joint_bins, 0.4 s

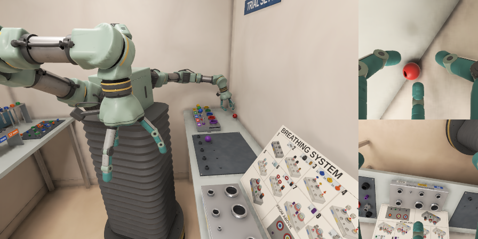R joints 5 121 3 110 -91 104 76, 329 -462 337, 0 0 -100, 0 100 0, 142, tips 0 -82 147, 71 41 147, -71 41 147. L joints 61 75 -68 64 -118 73 49, 495 676 68, 32 12 -94, 15 97 17, 52, tips 0 34 147, 30 -17 146, -29 -17 147. Torso joints 366. Base. Camera 578 -784 583, -31 87 -39, 95 31 -5

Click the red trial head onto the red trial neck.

128 128 128 128 128 128 128 255 128 128 128 128 128 128 128 128 128 127 124 127 150 114 128 157 94 128 128 128 128 128 128 128 128 128 128 128 128 128
